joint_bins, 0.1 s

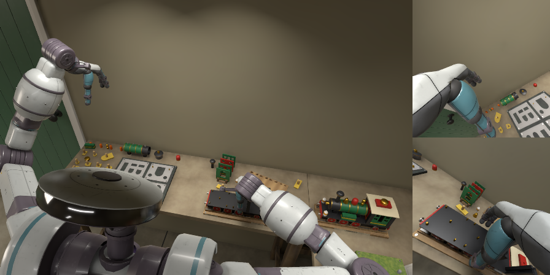R joints 74 71 -55 133 46 -75 60, 602 -280 85, -1 1 -100, 100 0 -1, 94, tips 22 0 153, 34 114 154, 9 116 155. L joints 105 52 -30 99 64 -109 27, 728 394 475, 0 0 -100, -100 0 0, 119, tips 22 14 152, 33 -129 154, 9 -130 154. Torso joints 441. Base. Camera -212 -284 1115, 75 15 -64, 21 -98 1

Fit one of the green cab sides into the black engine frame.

131 126 130 128 129 123 129 165 128 131 128 128 125 128 128 125 128 128 128 128 128 128 128 128 255 128 128 128 128 128 128 128 128 128 128 128 128 128
